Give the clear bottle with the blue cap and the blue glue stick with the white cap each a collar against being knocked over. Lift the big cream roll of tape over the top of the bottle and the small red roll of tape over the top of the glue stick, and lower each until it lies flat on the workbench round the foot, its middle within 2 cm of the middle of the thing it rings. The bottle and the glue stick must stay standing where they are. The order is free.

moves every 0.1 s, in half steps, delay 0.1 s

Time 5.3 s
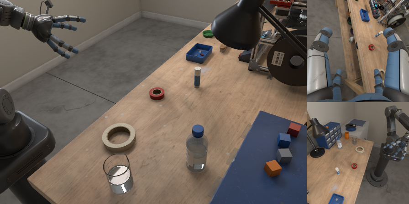C539 R414597472577557527525510404150t500414647i586500647m500586647r414500647e366549364

hold
R516504495502502502500t500506500i494500500m500494500r506500500
R545510489506504506500t500512500i489500500m500489500r511500500
R580520479511506513500t500511500i489500500m500489500r511500500
R612528471517508519500t500509499i490500499m500490499r510500499
R633532465521510523500t500506500i489500500m500489500r511500500e508514476
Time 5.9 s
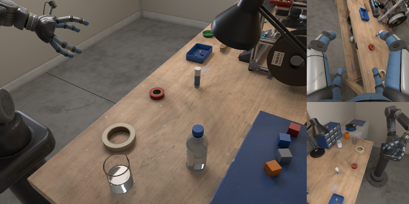C539 R418598470576559527524513404135t500425647i575500647m500575647r425500647e365549363

R645536461520510525500t500505500i490500500m500490500r510500500e513510485
R651536460520512525500t500505500i495500500m500495500r505500500e518506495
R653538458520512525500t500507500i496500500m500496500r504500500e526500508
R653538458520514525500t500500501i494500500m500494500r506500500e533498516
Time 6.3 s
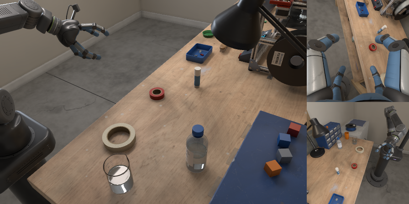C539 R438604465570565529516525405116t500432647i564500647m500564647r435500647e367551361

R653540458521514523500t500510501i478500499m500478499r522500499e547498523
R651544460519512523500t500501500i500500499m500500499r500500499
R651546460517512523500t500508499i495500500m500495500r505500500
R645552461513510523500t500498499i511500500m500511500r489500500
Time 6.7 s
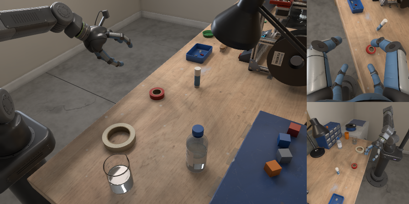C539 R461610460563571532506536407096t500440648i552500647m500552647r448500647e373551364

R639556463511510521500
R625558466509506519500
R608560471507504514500
R588556476503502512500
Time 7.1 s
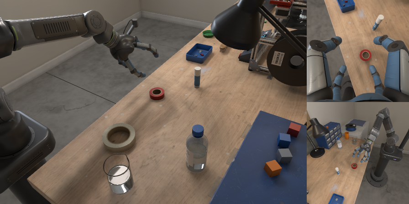C539 R482617454556576533497542409107t500438647i561500647m500561647r439500647e387555366

R569550481501502508500
R547536487500502506500
R527522492
R512510497500500502500
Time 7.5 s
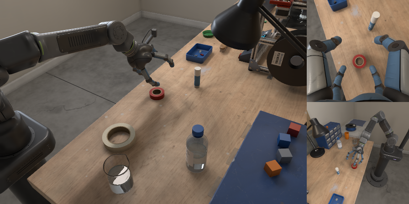C539 R494625451552578534493544410108t500438647i562500647m500562647r438500647e398562365

hold
hold
hold
hold
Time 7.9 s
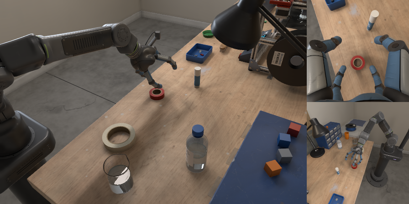C539 R495627451551579534493543410108t500438647i562500647m500562647r438500647e400563365

R506518504
R511536509
R513554509
R513562509
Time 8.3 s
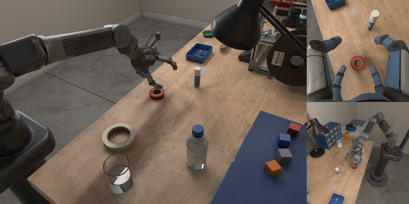C539 R496627451551579534493543410108t500438647i562500647m500562647r438500647e400564365

R508562507
R504558502
R502552502
R500544500t500503500i497500500m500497500r503500500
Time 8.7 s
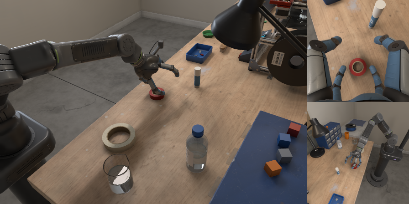C539 R498637452551579534493543410108t500438647i562500647m500562647r438500647e404566367

R498534500t500505500i495500500m500495500r505500500
R496520498t500504500i498500500m500498500r502500500
R496512496t500499500i499500500m500499500r501500500
R496506496t500502500i495500500m500495500r505500500
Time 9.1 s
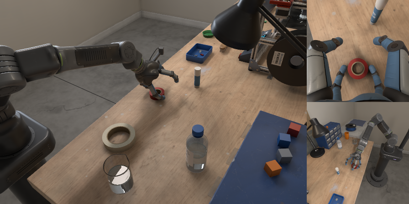C539 R498643452551579534493543410101t500442647i559500647m500559647r441500647e405567367

R496506496t500499500i498500500m500498500r502500500
R494504498t500505500i495500500m500495500r505500500
R494504498i495500500m500495500r505500500
R494504498i495500500m500495500r505500500
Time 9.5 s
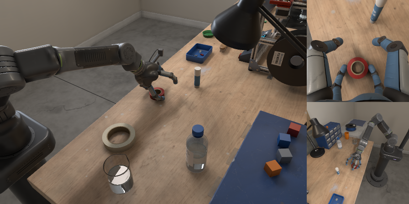C539 R497644452551579534493543410099t500442647i557500647m500557647r443500647e405567367

Rt500505500i495500500m500495500r505500500
Rt500501500i498500500m500498500r502500500
Rt500502500i496500500m500495500r504500500
hold
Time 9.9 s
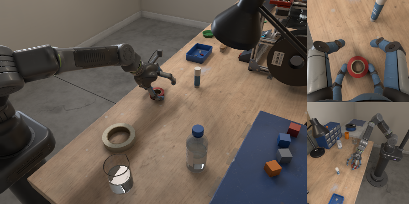C539 R496645451551579534493543410088t500448647i551500647m501552647r448500647e404567367

Rt500504500i495500500m499494500r506501500
hold
Rt500501500i502500500m498500500r501501500
Rr500502500
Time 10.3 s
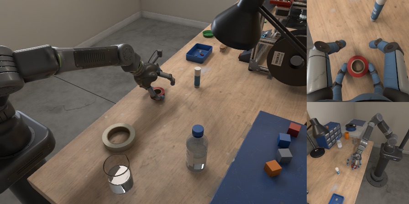C539 R496645451551579534493543410083t500451647i547500647m502550647r450498647e404567367

R500496500
R504480500r501503500
R508456503500502500500e492490503
R516426503500504500500m498498499e490488505
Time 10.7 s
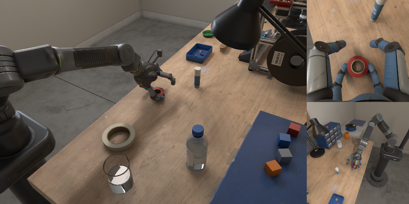C539 R496644451551579534493543410085t500450647i550500647m501551647r449499647e404566367

R526400506500508500500r502502499e491484513
R545384511500512500500r503502499e504488526
R565380518500516500500m498497500
R585396524500522500500
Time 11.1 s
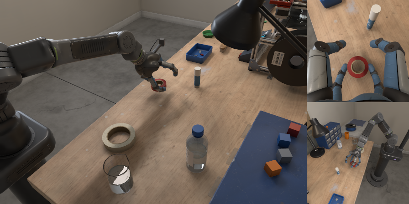C539 R500632452552579533490543410085t500450647i550500647m500552646r449500646e403565368

R598420527500526500500m498496500r503502500
R602450527500528500500r504502500
R598472527500526500500
R585488524500522498500m497495500
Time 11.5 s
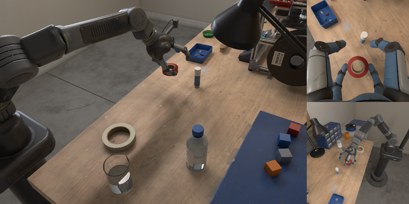C539 R513618455555579526480543412085t500450647i550500647m500551646r449500646e410566378

R571498519500518498500
R547500513500512498500r504502500
Rr505502500
Rm497495500
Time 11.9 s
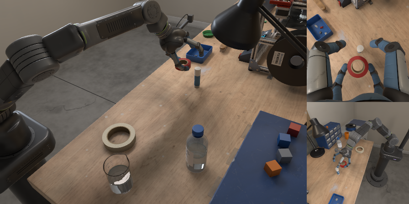C539 R525616458558579521471544415084t500450647i550500647m500551647r449500647e418572388

hold
hold
hold
Rm497495499r505503499
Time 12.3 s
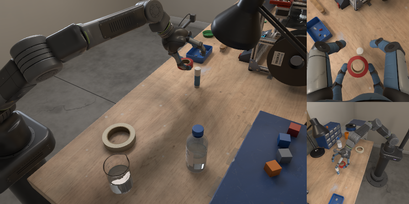C539 R526616459558579520470544415084t500450647i550500647m500551647r449499647e418572389

hold
hold
Rm497495499r505503499
R510502503r506504500
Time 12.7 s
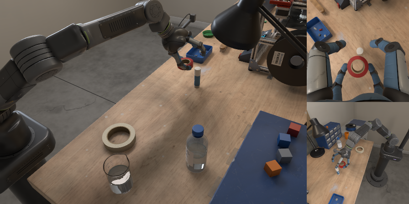C539 R526616459558579520470544415084t500450647i550500647m500550647r449499646e418572389

R530504506m497494500
R549506509
R561508510
R559508510
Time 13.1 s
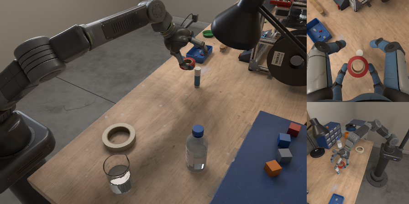C539 R529617459558579520470544415084t500450647i550500647m500551647r450499647e420575391

R550508507m496494499r506504499
R536510506
R522518503
R510530503r506505499
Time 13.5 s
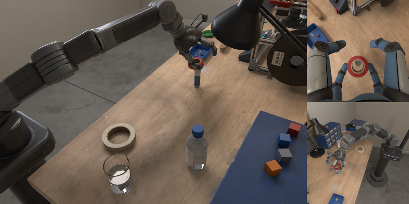C539 R537618460558579520470544415084t500450647i550500647m500550647r450499647e425581398

R504542500e502504494
R500552500
R500558498
R500560500
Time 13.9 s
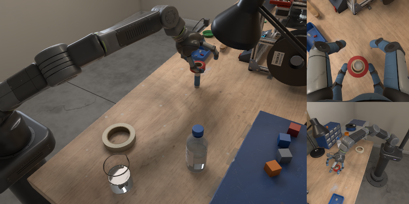C539 R539623461558579520470544415084t500450647i550500647m500550647r450500647e426583398

R500562500
R500560502m495493499r506505499
R500560500
R500558500
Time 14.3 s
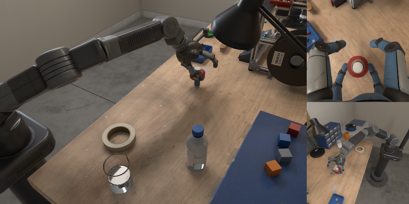C539 R539631461558579520470544415084t500450647i550500647m500550647r450500647e427585396

R500556498
R500550500
R500542500r507505499e502506500
R498532500
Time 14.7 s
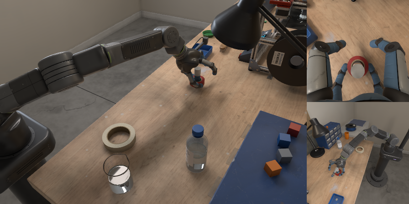C539 R539640461558579520470544415084t500450647i550500647m500550647r449500647e428587395

hold
hold
R500502500
Rr507506499
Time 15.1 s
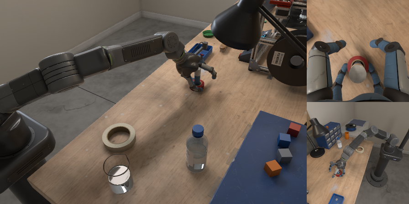C539 R539645461558579520470544415084t500450647i550500647m500550647r450500647e428587395

hold
Rm495493499
hold
Rt500497500i503500500m495496499r504505499
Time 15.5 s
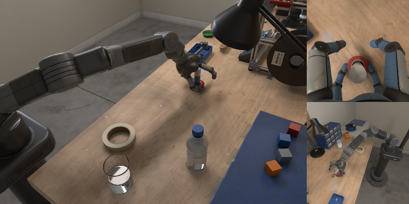C539 R539645461558579520470544415084t500450647i550500647m500550647r449500647e428587395

R504498500
Rt500495500i505500500m495499499r501505499
R506498502i504500500m495499499r501505500
R506496502t500496500i505500500m496501500r499504500
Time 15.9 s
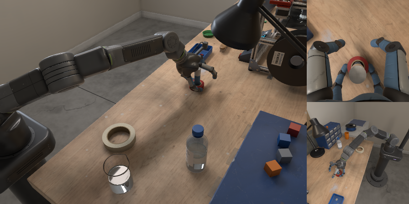C539 R539644461558579520470544415089t500447647i553500647m499552646r448501646e428588395

R506496502t500496500i504500500m496502500r497503500
R506496502t500496500i504500500m497503500r496503500
R506498502t500495500i505500500m499506500r494502500
R506498502m500506500r495500500
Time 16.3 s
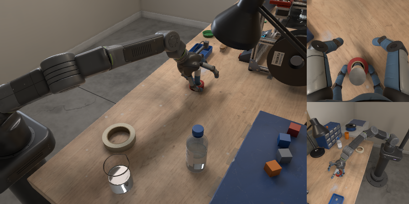C539 R540644461558579520470544415097t500442647i557500647m496555646r444503646e429588396

R508496503t500495500i505500500m502508500r493498500
Rm503505500r495497500
Rm503503500r497497500
hold
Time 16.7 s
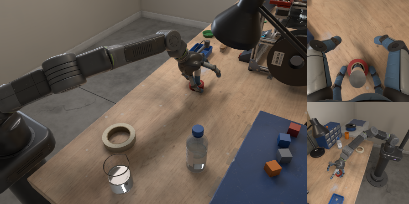C539 R541643461558579520470544415110t500437647i563500647m498563646r437502646e429589397

Ri501500500
hold
hold
hold
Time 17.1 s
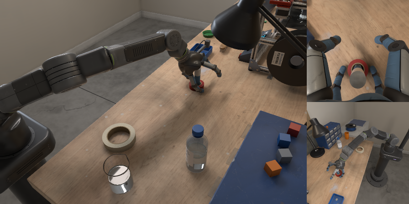C539 R541643462558579520470544415112t500436647i564500647m500564646r436500646e429589397

R496478498t500495500i505500500m500505500r495500500
R492456497t500489500i511500500m500511500r489500500
R482420495t500484500i515500500m500515500r484500500
R473396490t500484500i517500500m500517500r482500500
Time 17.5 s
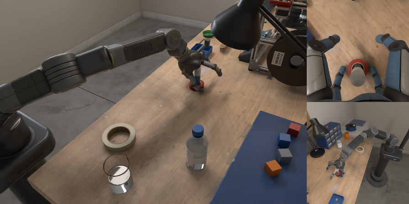C539 R541641461558579520470544415121t500431647i568500647m500568647r432500647e429588397

R459376485500502500500t500491501i513500500m500513500e465436484
R447368478498506500500t500494500e455424477
R432380463498514498500t500497499e440410470
R419398449496526498500t500499499e424400463
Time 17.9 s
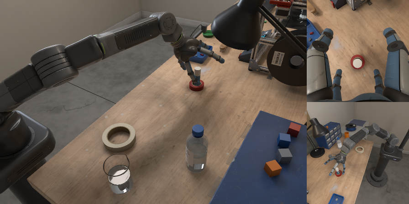C539 R536625459559579519469544415150t500415647i586500647m500586646r414500647e424580394

R405428428494540494500i499500500e404390460
R394454413493552491500e388386469
R386474402491558487500e375388482
R383486396491562485500e366394501
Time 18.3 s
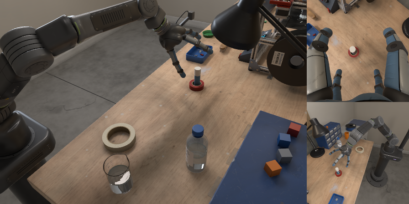C539 R523611450563577508457543421150t500414646i586500647m500587647r414500647e412565389

R381490394491562483500e362404519
R383492392493564480500e359416535
R383492392493562478500e358428549
R383492394494562474500e358440563
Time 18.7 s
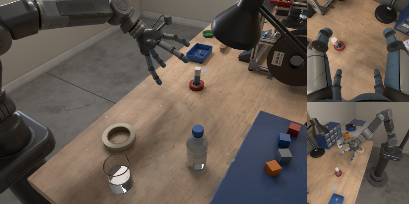C539 R506609434568571484438545436150t500414646i586500647m500587647r414500647e391549389

R383494392492560471500e361454575
R383498392490558469500
R383508392488554469500
R385516394488552469500
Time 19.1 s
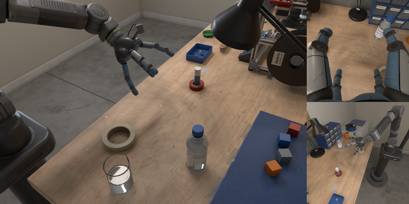C539 R488607417569560460428553455150t500414646i586500647m500587647r414500647e369541400

R390526401486546469500e413500566
R398534407484542471500
R411542418483534477500
R423544429485528481500
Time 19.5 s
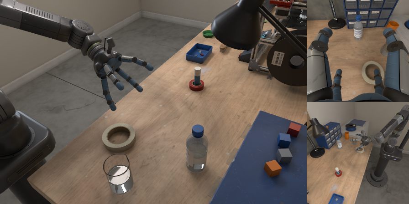C539 R472610401565546439428562469150t500414646i586500647m500587647r414500647e354540411

R440542442487520485500
R453536457489516489500
R470526472
R483514485
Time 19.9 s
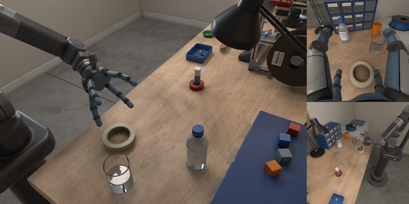C539 R461616391561535429430567473150t500414646i586500647m500587647r414500647e353540413

hold
hold
hold
hold
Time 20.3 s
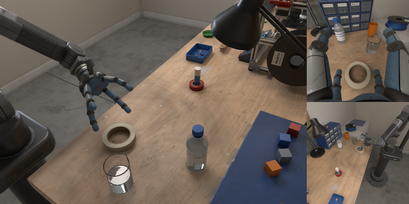C539 R459618389559533426430567474150t500414646i586500647m500587647r414500647e354540412

Rt500498499i502500499m500501499r498500499
Rt500491495i509500495m500508495r491500495
Rt500481488i519500489m500519489r481500489
Rt500476484i524500485m500524485r476500485
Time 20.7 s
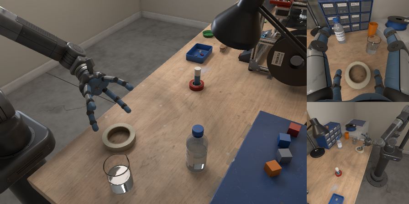C539 R459618389559533426430567474150t500411645i588500646m500588645r411500645e354540412

Rt500481485i521500486m500521486r480500486
Rt500490491
hold
Rt500500499
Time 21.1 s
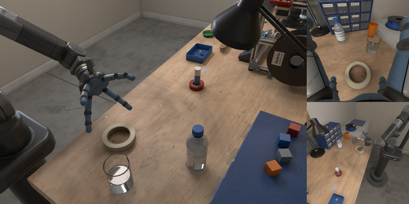C539 R459618389559533426430567474150t500387628i613500630m500613630r388500630e354540412

hold
R507508492t500506505i494500504m500493504r507500504
R517522481t500511509i487500507m500487508r512500508
R524540472t500511510i488500507r512500508
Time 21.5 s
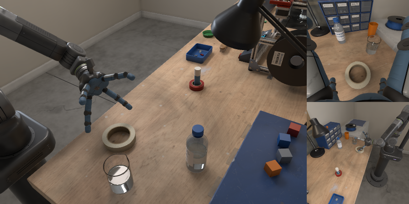C539 R459618389559533426430567474150t500388627i614500629m500614629r387500629e354540412

R526552468t500505504i492500505m500496502r505500503e607508399
R522560475t500503503m500497502r502500501e611516397
R515560485t500502501i497500502m500496503r505500503e602524411
R508558495t500505502i493500503m500491505r510500505e591526432
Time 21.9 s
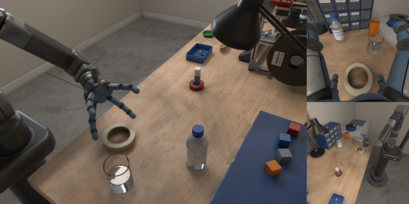C539 R462624385559533426430567474150t500398637i601500637m500603636r398500637e367540399

R502552498t500501500i499500500m500498501r501500501
R500542500i499500501m500499501r500499500
R498528502t500502501i496500502m500496502r503500501
R496516506t500500501i500500501m500499501r501500501
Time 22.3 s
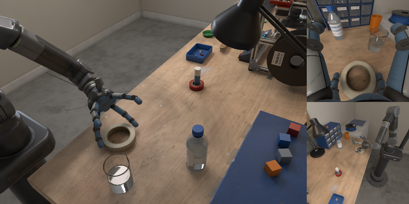C539 R463632384559533426430567474150t500401638i598500639m500598639r402500639e379544390

R494508506t500503502i497500502m500497502r502500502
R493506508t500503502i498500502m500498502r501500501
R495504508t500504503i495500503m500496503r504500503
R496504506i496500503m500496503r504500503
